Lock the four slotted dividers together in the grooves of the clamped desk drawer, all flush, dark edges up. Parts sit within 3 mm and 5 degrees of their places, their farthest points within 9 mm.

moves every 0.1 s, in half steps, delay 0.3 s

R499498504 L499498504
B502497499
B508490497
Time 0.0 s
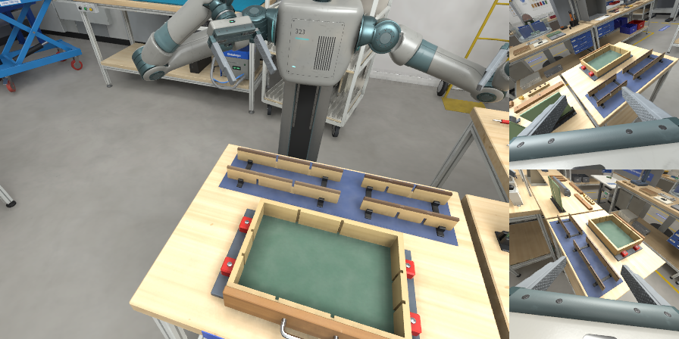C542 R499587442544561434418497443128e407602501 L654580406439553441434507575128e714613490

B517479495
B526468492
B533459490
R492502499 L492496499 B537453488
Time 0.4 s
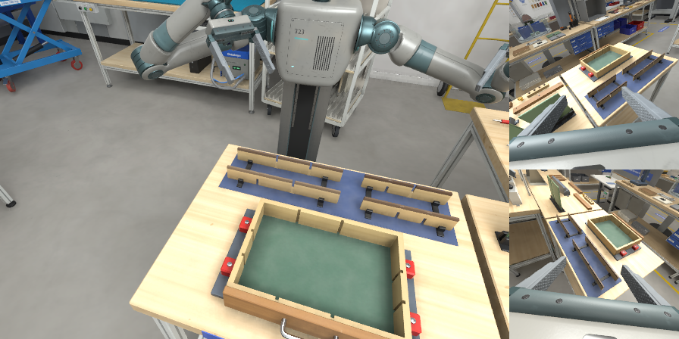C542 R495586441544561434418497443128e402602501 L650580404438552441434507575128e709613487

B540450487
B541449486
B540451487
B536454488
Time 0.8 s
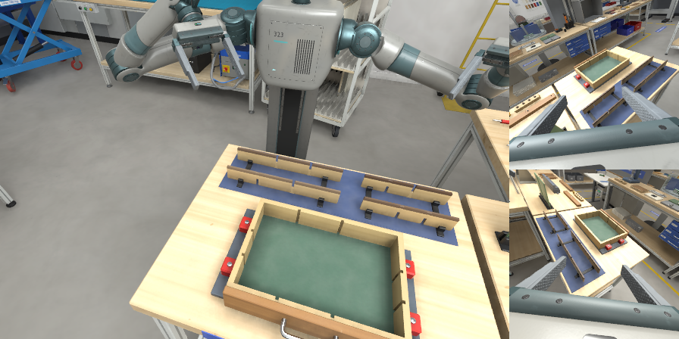C542 R469587433542561432416498446128e379602496 L622580390437553443437507577128e686613472

B532460489
B525468491
B518479494
B509490497
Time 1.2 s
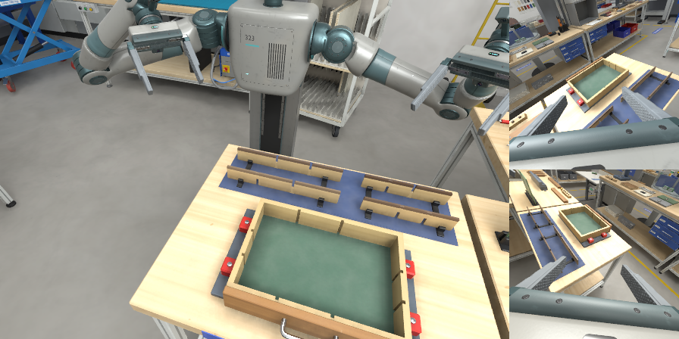C542 R442587426539561431414498449128e355601492 L593580377435553446440507579128e660613458

hold
hold
hold
hold
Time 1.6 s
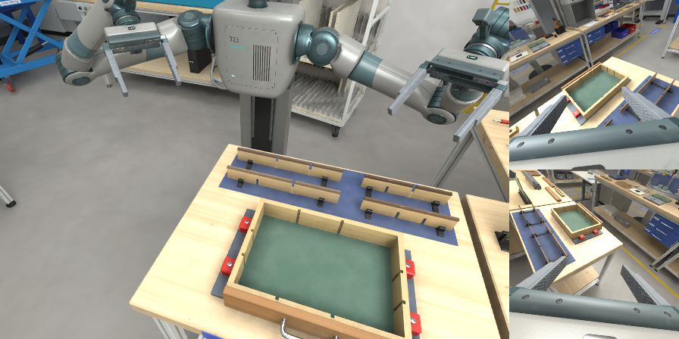C542 R434587424539561431414498450128e348601490 L585579374434553446441507580128e653613453

hold
hold
hold
hold
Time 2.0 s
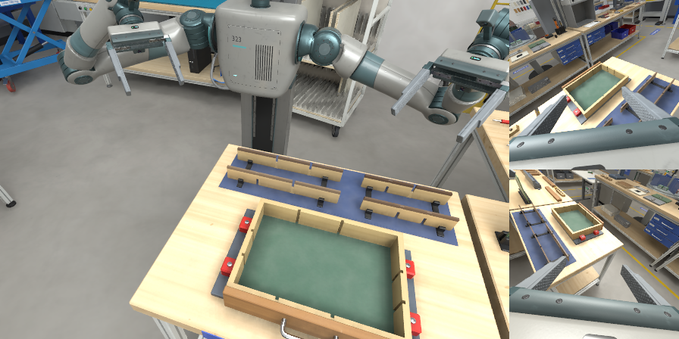C542 R435587424538561431414497450128e348602490 L585580374434553447441507580128e653613453

L494504493501504498460
L482514480503508497460
L463530457505516493460
L449542443507522492460
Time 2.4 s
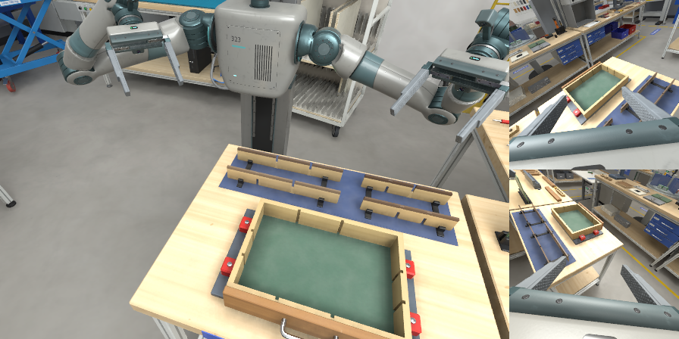C542 R435587424538561431414497450128e348602490 L585580374434553447441507580111e653613453

L449546445506524491460e520404497
L456540459506522491460e522394504
L462534472503518493500e524382516
L467528480502516494477e519360518
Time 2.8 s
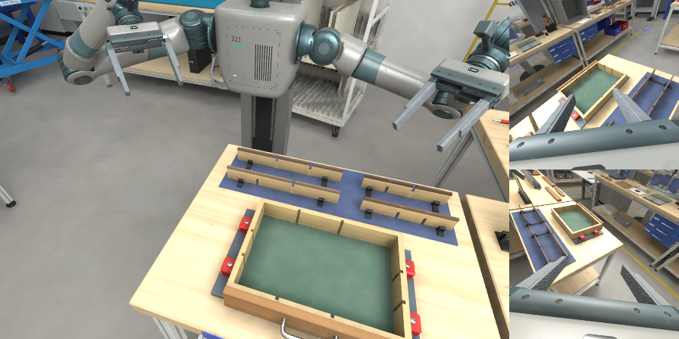C542 R435587424538561431413497450128e348602490 L579586366431557456450506586088e655603452

L469528481502514494500e513322527
L471528480504514495500e497306518
L467532480503516493500e479318498
L455544489504520491500e459340473
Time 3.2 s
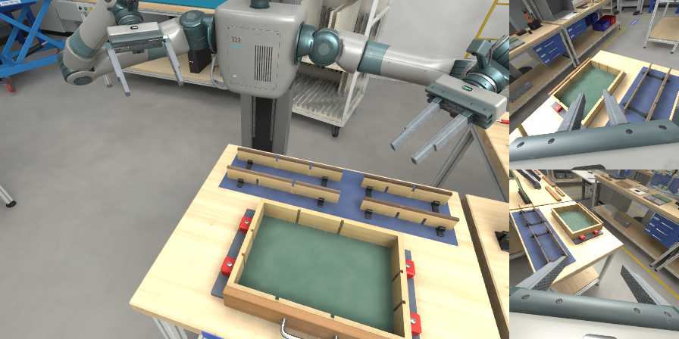C542 R435587424538561430414497450128e348602490 L573591362429561464459506591042e658583455

L438556495505528487500e442358447
L424566506506534485500e429376431
L411580529507540481500e426406421
L401590560506546479500e428434422
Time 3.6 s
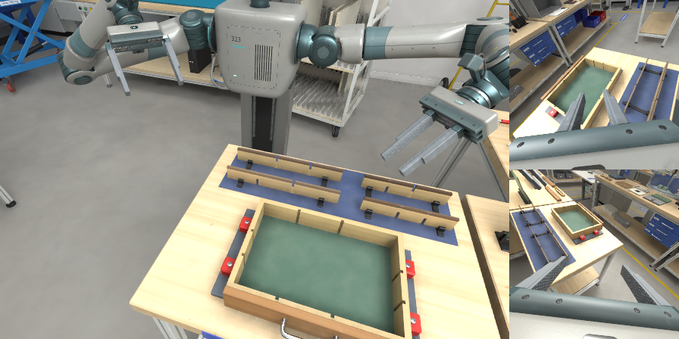C542 R435587424538561430413497450128e348602490 L567598359429565473469505595042e654557453

L398594593506548479500e439454433
L404590617504546478500e448462447
L414580636504542480500e457468461
L422574648501538481500e460464471
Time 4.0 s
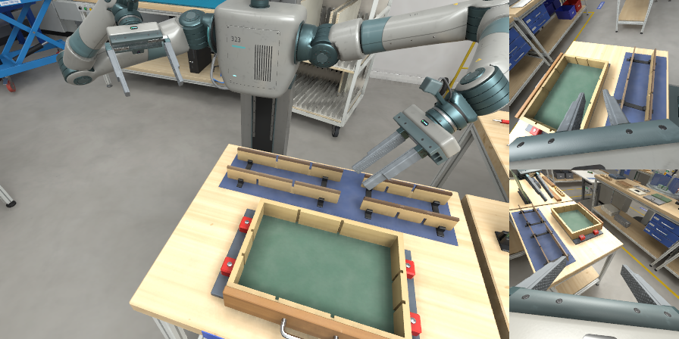C542 R434587424538561431413497450128e348601490 L553611365433573492492504600042e643543442

L427566656500536483500e461460478
L435562659500532485500e457456479
L442554651501530487500e453454477
L451546635500524489500e451456476
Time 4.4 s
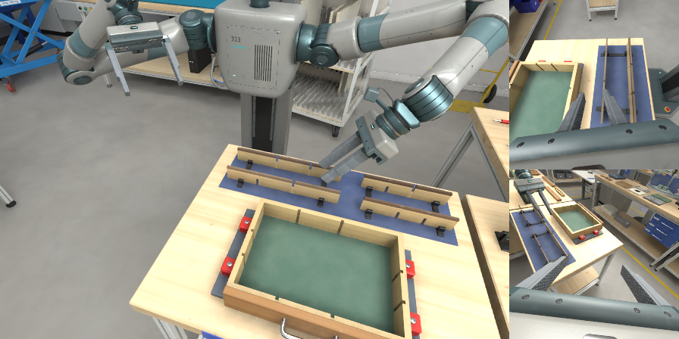C542 R434587424538561430413497450128e348601490 L540624386441580507514502599042e637538437

L464534606501518492500e455464478
L476522577500512494500
L486512546
hold
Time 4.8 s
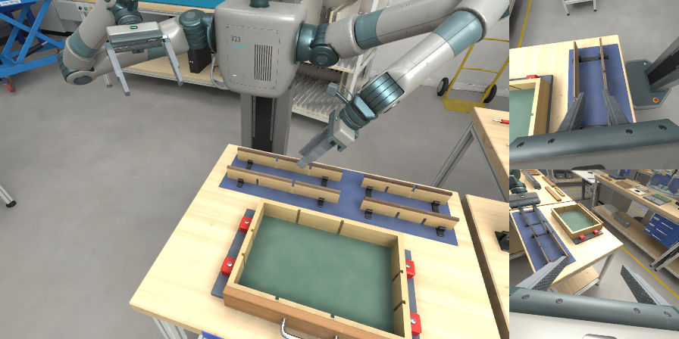C542 R434587424538561430413497450128e348601491 L531632408448584514528501596042e630530434

L498500510500502500500
hold
hold
hold
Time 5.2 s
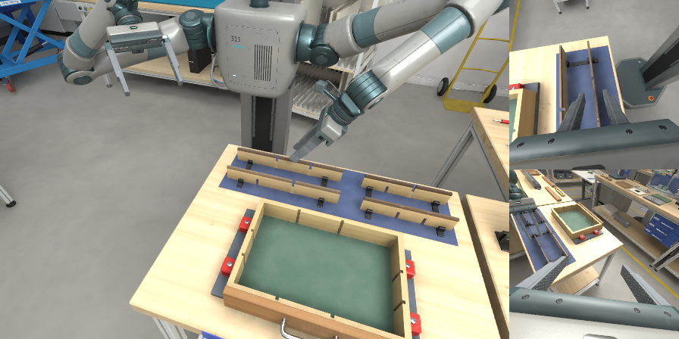C542 R434587424539561431414497450128e348601491 L529634413450585516530500595042e627528433

hold
hold
hold
L500498504
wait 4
L497504501
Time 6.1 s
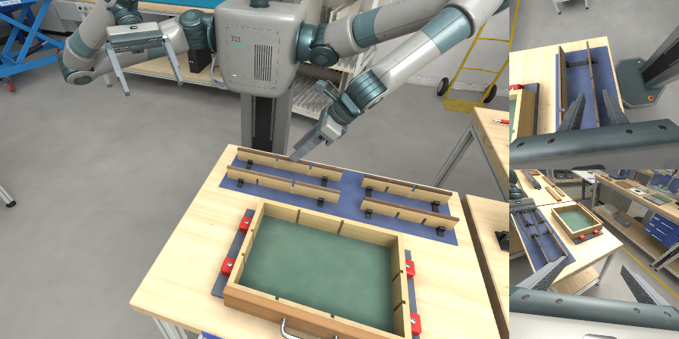C542 R434587424539561431414497450128e348601491 L529633414450585516531500595042e627528433

L492514503
L485530505
L477546508
L473556509
L473560509
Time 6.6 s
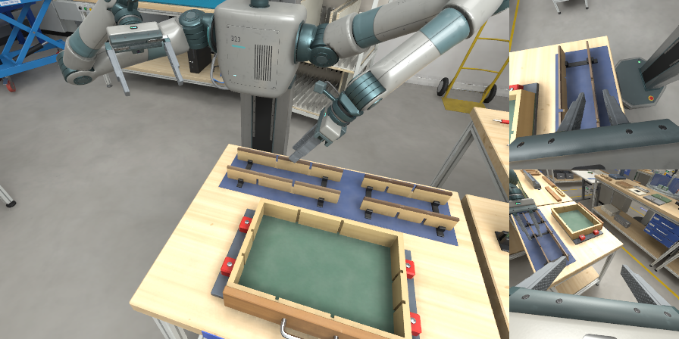C542 R434587424538561430414497450128e348601491 L529635414450585516531500595042e626528431

L477550508
L484538507
hold
hold
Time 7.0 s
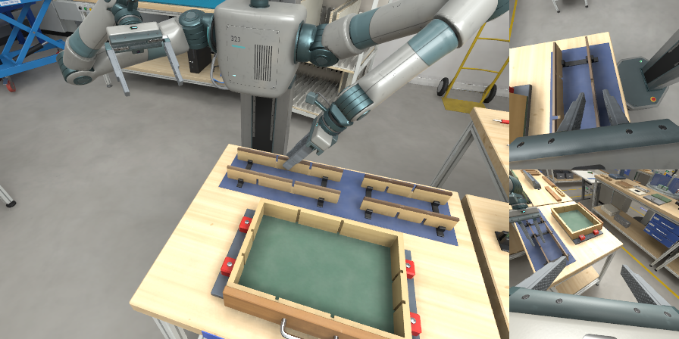C542 R434587424538561431413497450128e348601490 L524644415450585516531500595042e618529423

hold
L499500502500500500460
L499500502500500500460
L499500502500500500466
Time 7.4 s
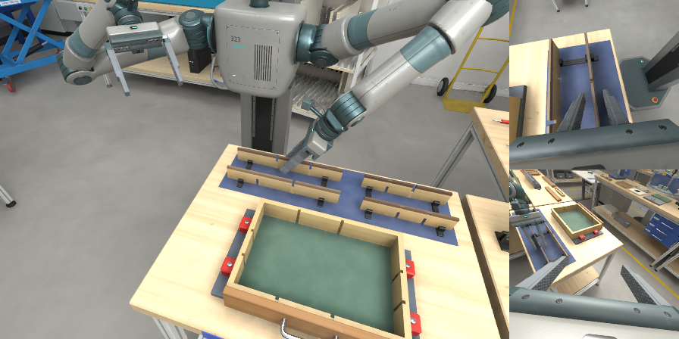C542 R434587424539561430414497450128e348601491 L523647415450585516531500595042e616530421

hold
hold
hold
L501490503
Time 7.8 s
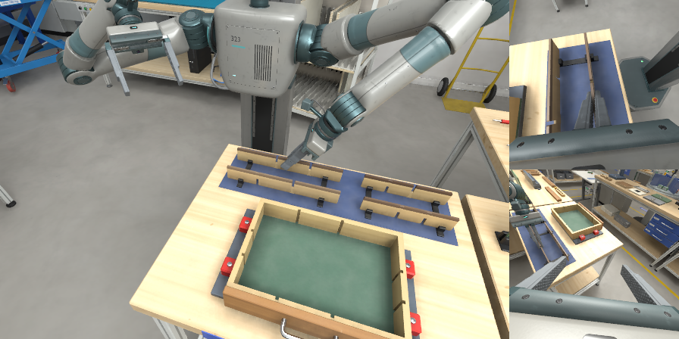C542 R434587424539561430414497450128e348601491 L523647415450585516531500595006e616530421

L501478503
L501456503
L501436503
L499414502
L500402500500498500500
L499402491500492500500
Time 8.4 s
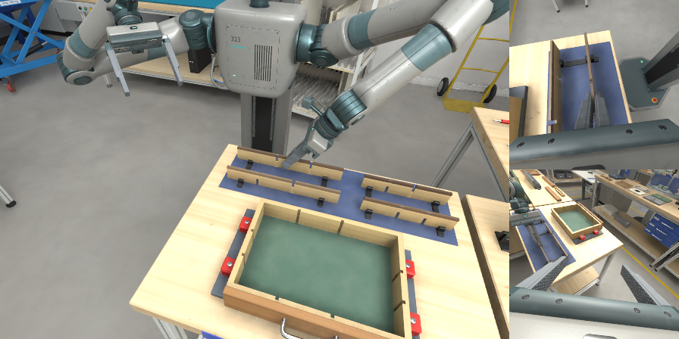C542 R434587424539561431414498450128e348601491 L523643415450585516531500595006e618528424

L499412480500482500500
L500434461500466500500
L501454444500450500500
L501472427500438500500
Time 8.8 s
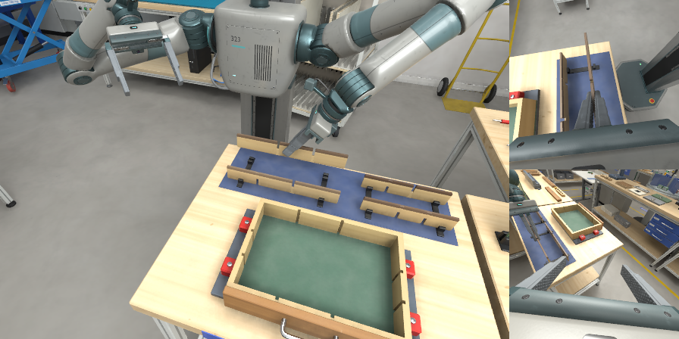C542 R434587424539561430414497450128e348601491 L523629414449585515529500596006e623523433

L502482419499430502500
L502488413499426502500
L504490413497426501500
L505492429498438499500
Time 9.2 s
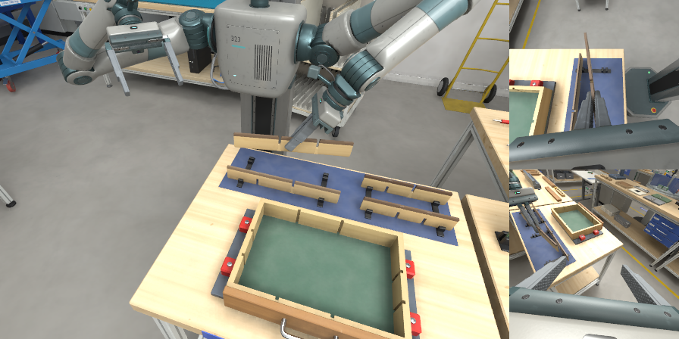C542 R434587424539561431414497450128e348601491 L523622406447585502503500600006e619514438

L504494446498452499500e421448505
L505496459498464499500e451474498
L505496465498470499500e474492494
L506496468500472500500e487500490
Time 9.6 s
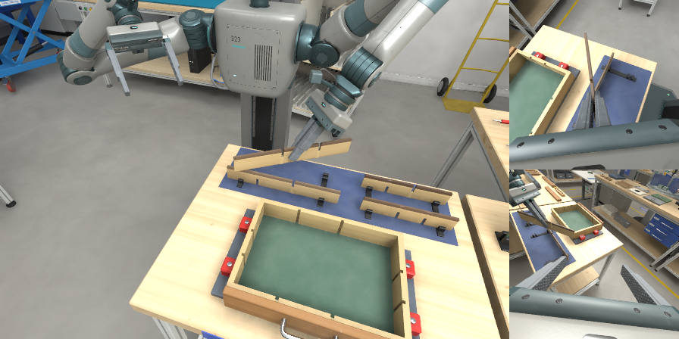C542 R434587424538561431413497450128e348601490 L524621393450585483467500594006e605503440

L504496467500470500500e492504488
L504496463500468500500e495508485
L505496461498466499500e493508484
L505496459497464501500e495512481
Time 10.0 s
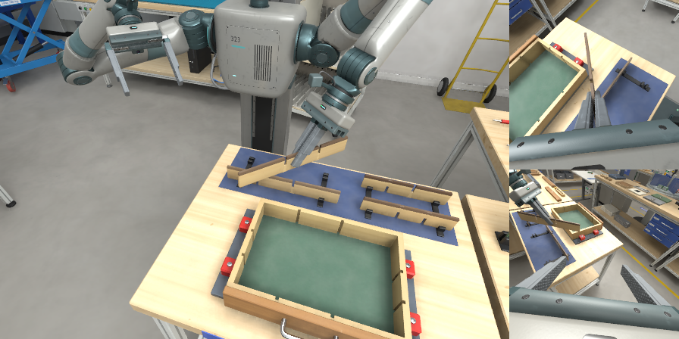C542 R434587424539561431414497450128e348601490 L524621387454585474452500587006e602501440

L504496457497462501500e503520475
L507494445497450501500e519540462
L508494430497438501500e525556448
L511494418497428501500e519566436
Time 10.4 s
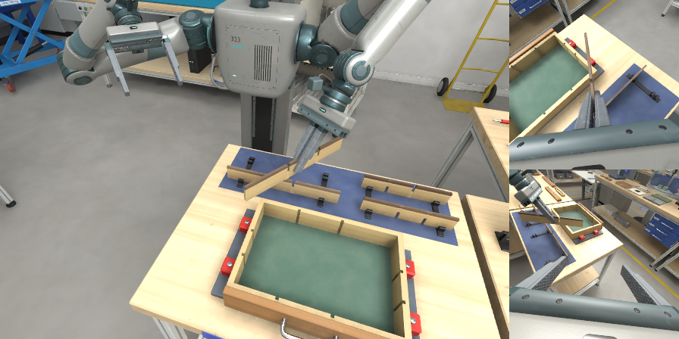C542 R434587424539561430414498450128e348601490 L525621381459585467437500578006e602503438

L512494415499424504500e504564431
L514494415499422504500e487560430
L515494420499422504500e474556429
L514496422497424501500e462556429
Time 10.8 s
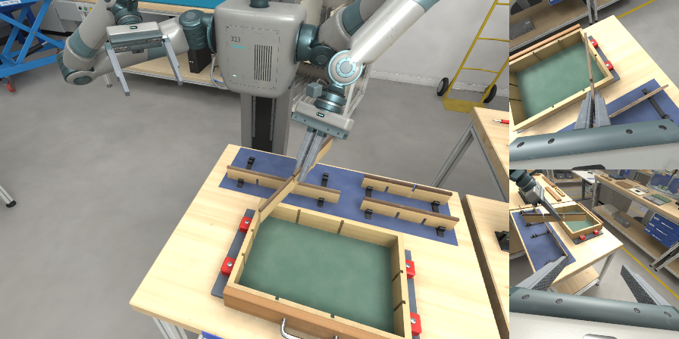C542 R434587424538561430413497450128e348601490 L526621371472585456416501554006e605511429

L514496422497424501500e453556428
L513498423498424499500e447558427
L515498424498424499500e443560428
L514500426500424500500e437564430
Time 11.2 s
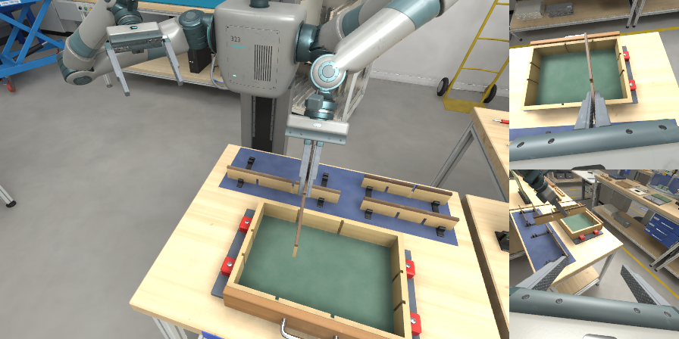C542 R434587424538561430413497450128e348601490 L528620358492585448401500515006e600520419

L516502427499424502500e431560436
L514502428497424501500e429570435
L513502430497424501500e437598430
L512502436498428499500e449624428
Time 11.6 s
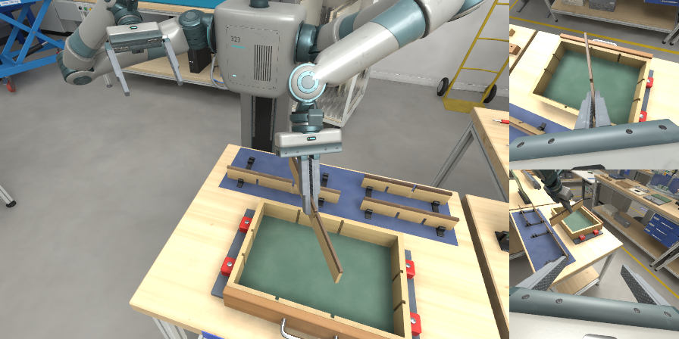C542 R434587424538561430413497450128e348601490 L530621345514585449403500474006e592529408

L512504453500446500500e466610444
L512504475500468500500
hold
L504496501
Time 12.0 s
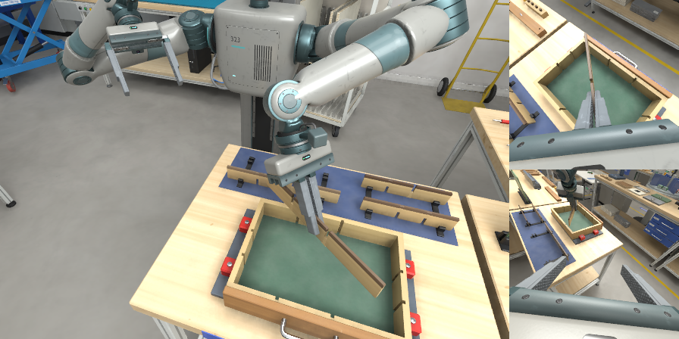C542 R434587424538561430413497450128e348601490 L531621334532585458421500438006e583544398

hold
hold
hold
L502498501
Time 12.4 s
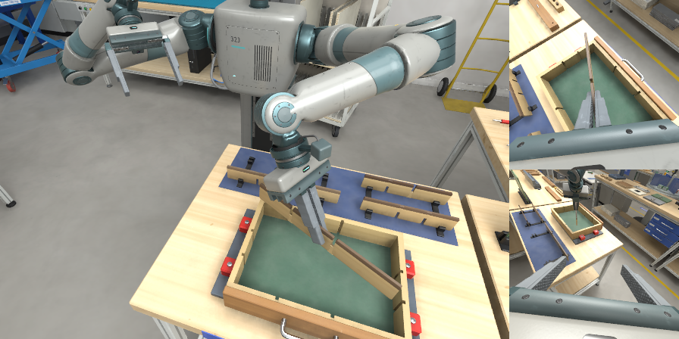C542 R434587424539561430414497450128e348601490 L533621332536585462428500431006e583548397

L506498502 B500500499
L512498503500498500500 B500500497
L520498504 B499500494
L526498504500496500500 B499500492
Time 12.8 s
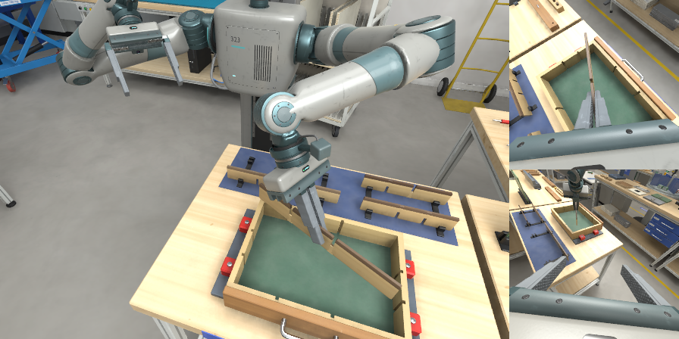C542 R434587424539561431414498450128e348601491 L532622332536585462427500431006e583548397

L535496505500494500500 B499500490
L541496505 B499500488
L548498504500492500500 B499499486
L555498507500492500500e538510507 B499499485
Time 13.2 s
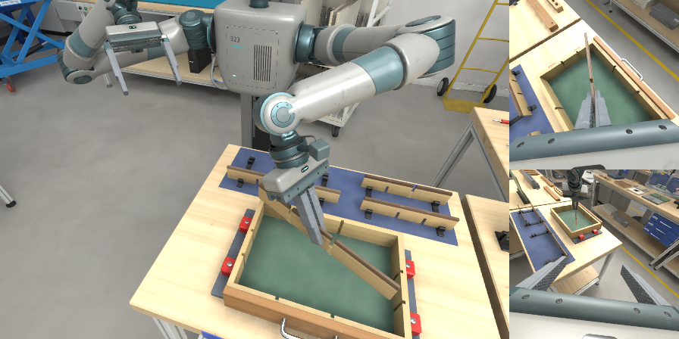C542 R432587425537561430413498451128e347601494 L532622332536585462427500432006e582548396

L562498507500490500500 B498500483
L568498508500490500500 B498500481
L577498507500488500500 B498500480
L581496508500488500500 B498499479
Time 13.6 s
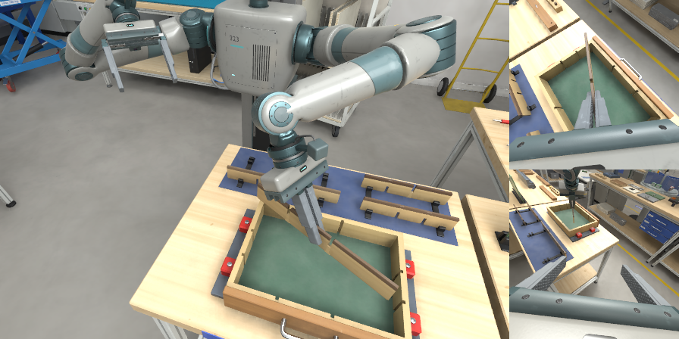C542 R428587429534561428411498455128e346601502 L531621332536585461427500432006e583548395

L582498509500488500500 B498499477
L587498509498488499500e561512515 B498499476
L589498509498488499500 B498500476
L591500508500486500500 B497500476
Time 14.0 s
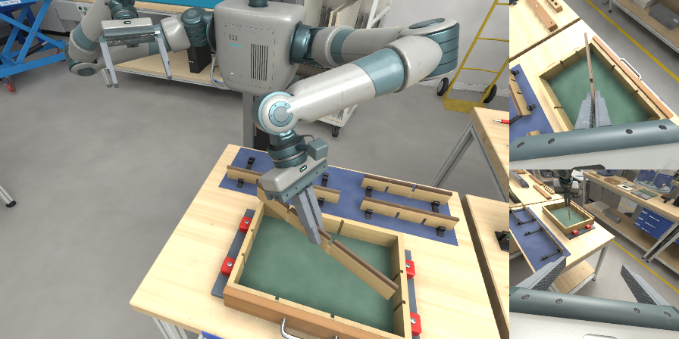C542 R423587435530561426408497460128e344601513 L531622332536585462427500432006e583548393

L595498510500486500500 B497500475
L595498510501486498500 B498500474
L594496512501486498500e565516520 B498499474
L591498508501486498500 B498499475
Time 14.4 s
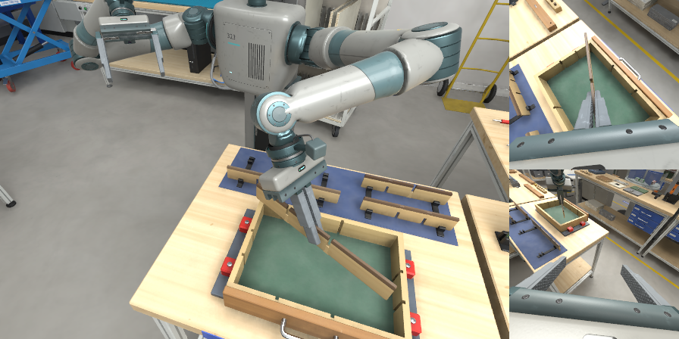C542 R416587442525561425406498467128e344601525 L531622332536585461427499432006e584550392

L591498508500486500500 B497499476
L591496510500486500500 B498500476
L589498509500486500500 B498500477
L584498510500488500500 B498500478
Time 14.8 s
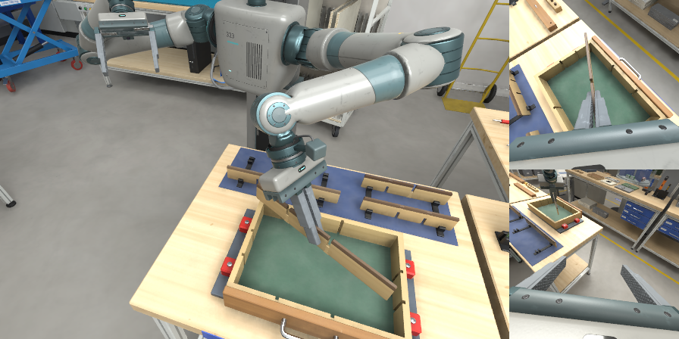C542 R410587450519561423404498474128e344601538 L531622332536585461427500432006e585552390

L579500508500488500500 B498499479
L574498508500490500500 B498499480
L570498508500490500500e547520517 B498500482
L564498506500490500500e543520515 B498500484
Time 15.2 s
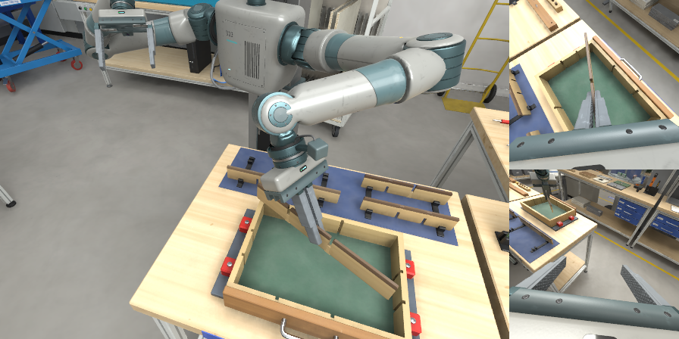C542 R405587457514561422402498480128e345601550 L531622332536585461427500431006e586554389

L558498506500492500500e538520513 B499500486
L552498505500492500500 B499500487
L543496506 B499500489
L535496505500494500500 B499499491
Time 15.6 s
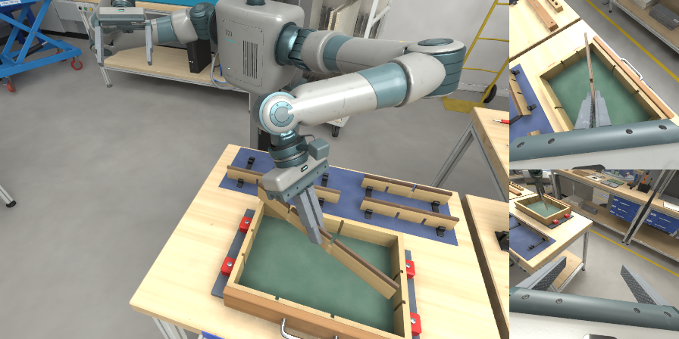C542 R402587463510561421401497485128e346601558 L532622332536585461427499431006e587557389

L528496505 B499499494
L520498504 B500500496
hold
hold
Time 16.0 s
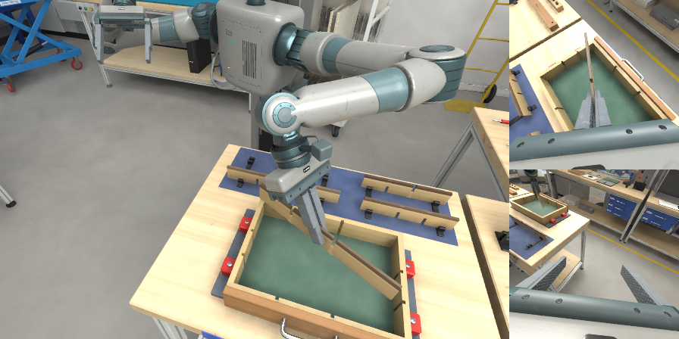C542 R400587467508561421401497488128e347601563 L533622332536585462428499431006e588559389

hold
hold
hold
L501498498500496500500
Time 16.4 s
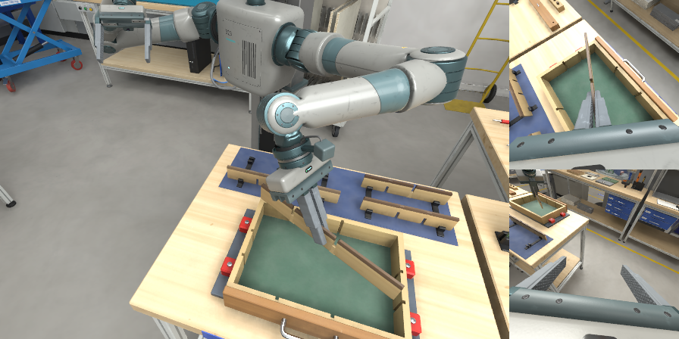C542 R399587467507561421401497489128e347602563 L534622331536585462428500431006e589559389

L501498492500490500500e479484494
L500500483500478500500e459472488
L500500474500468500500e441458485
L498502461500456500500e419446483
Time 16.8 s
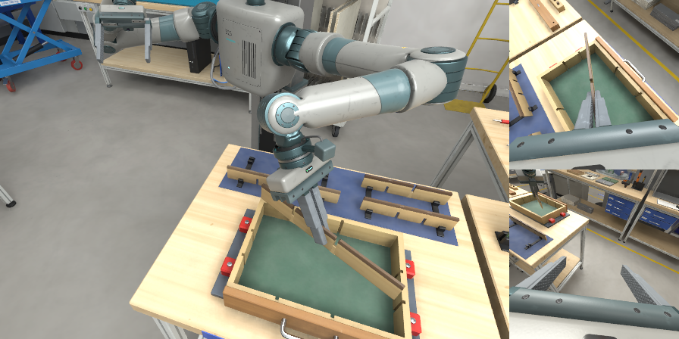C542 R400587467507561421401497489128e347601563 L534622331536585462428500430006e588559389

L499502454498448499500e400444480
L500500452498446499500e395448482
L500500457498450499500e399460483
L500498468498462499500e418472489
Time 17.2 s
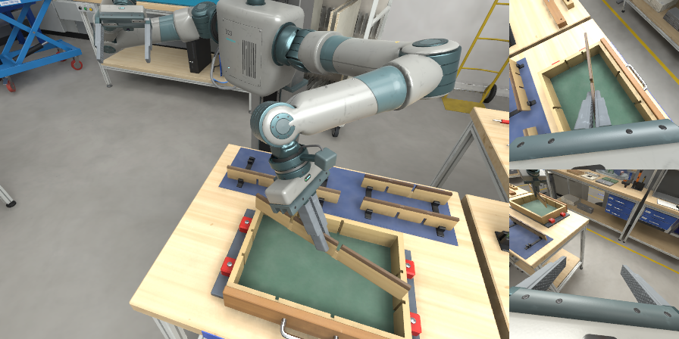C542 R400587467507561421401497489128e347601563 L534623327543585470442501419006e578552387

L500498478498474499500e438480493
L500496489
hold
hold
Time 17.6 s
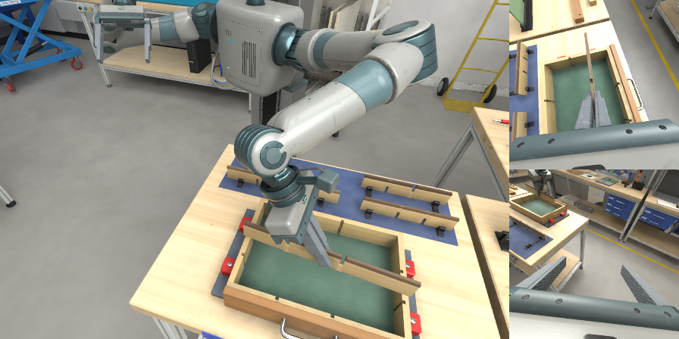C542 R399587467507561421401497489128e347601563 L534623320549585482465501406006e565546385

L502498501499498502500
hold
hold
L501504503
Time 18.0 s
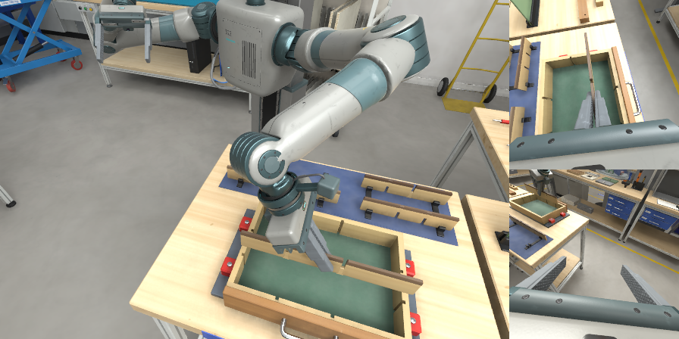C542 R400587467507561421401497489128e347601563 L534623319550585483468500405006e563545384

L503512503
L503522503
L503528503
L501530503
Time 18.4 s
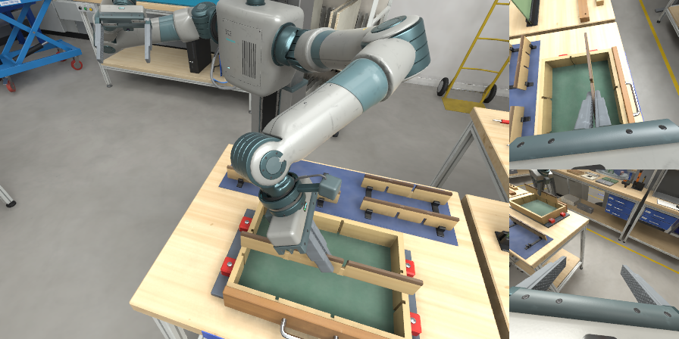C542 R399587467507561421401497489128e347601563 L534624319550585484469500405006e563546384

L499528502
L499526502
L499522502
L500520504
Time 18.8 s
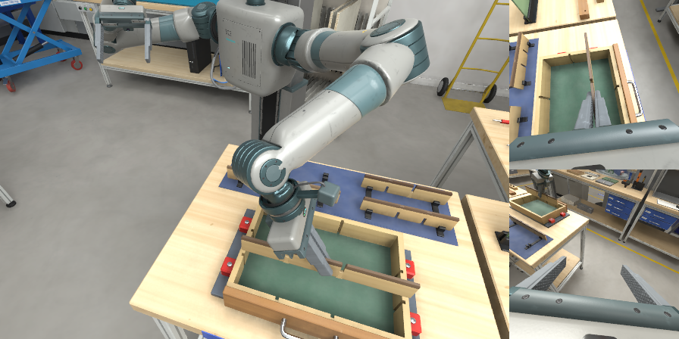C542 R399587467507561421401497489128e347601563 L534628319550585484469500405006e563548384

L500520504
L501518503
L501516503
L501512503
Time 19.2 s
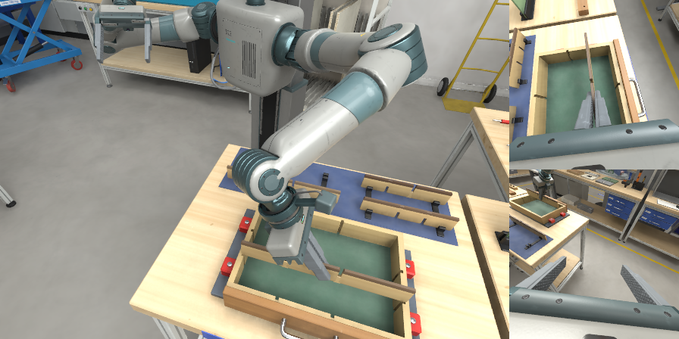C542 R399587467507561421401497489128e347601563 L534632319550585484469500405006e562549383

hold
hold
hold
hold
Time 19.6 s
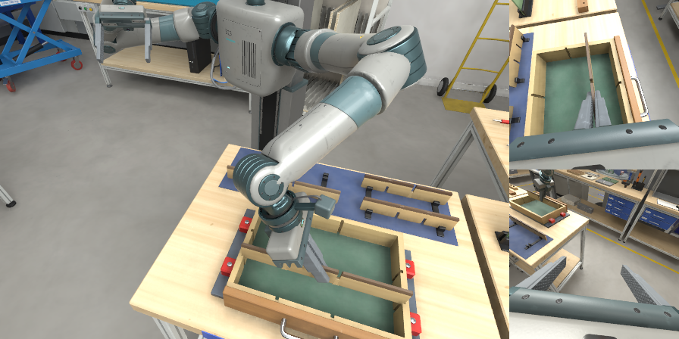C542 R400587467507561421401497489128e347601563 L534635319549585484469500405006e562550383

hold
L502506501
L502514501
L502520501
L502524501
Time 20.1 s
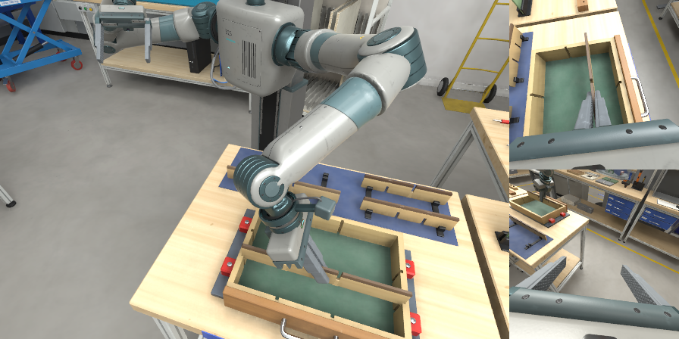C542 R399587467507561421401497489128e347601563 L534635319549585484469500405006e562550383

hold
hold
hold
L502502501500500500500
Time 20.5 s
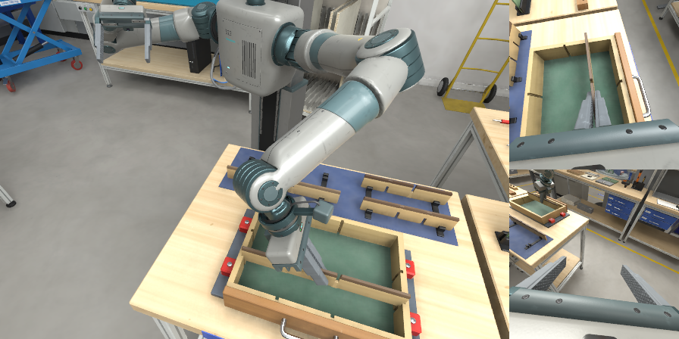C542 R399587467507561421401497489128e347601563 L534638319550585484469500405006e562551382

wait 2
L501510503
L501520503
L501528503
L501530503
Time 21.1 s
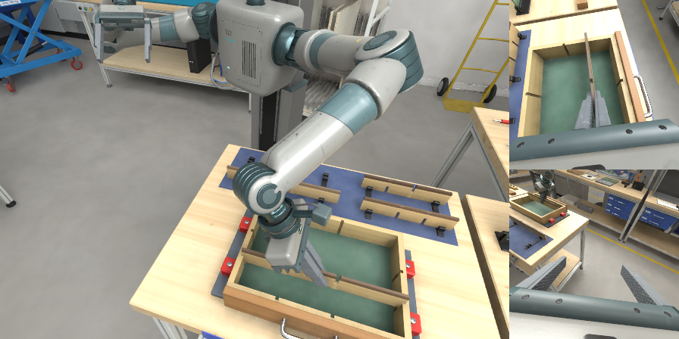C542 R399587467507561421401497489128e347601563 L534639319550585484469500405006e561551382

L501532503e484506496
L501530503e483504495
L501522503e484504496
L501514503e486502497
